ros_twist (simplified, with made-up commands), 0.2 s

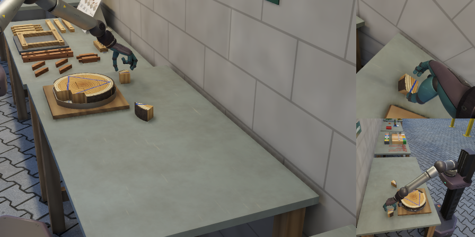R 736 201 73, 2 -1 -100, 98 -21 2, 57, tips 15 11 125, 24 83 125, 6 83 125, -10 40 67, -22 39 60. Base. Camera -149 -1881 892, 44 78 -44, 87 -49 1

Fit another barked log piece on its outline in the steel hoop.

twist: {linear: {x: 0.002, y: 0.000, z: -0.063}, angular: {x: 0.00, y: 0.00, z: 0.00}}
gripper: {position: 0.048}
thumb: {thumb_x: 0.000, thumb_y: 0.000, thumb_z: 0.000}
index: {index_x: 0.000, index_y: 0.000, index_z: 0.000}
middle: {middle_x: 0.000, middle_y: 0.000, middle_z: 0.000}
ring: {ring_x: 0.000, ring_y: 0.000, ring_z: 0.000}
little: {little_x: 0.000, little_y: 0.000, little_z: 0.000}
cmd_vel: {linear: {x: 0.000, y: 0.000}, angular: {z: 0.00}}
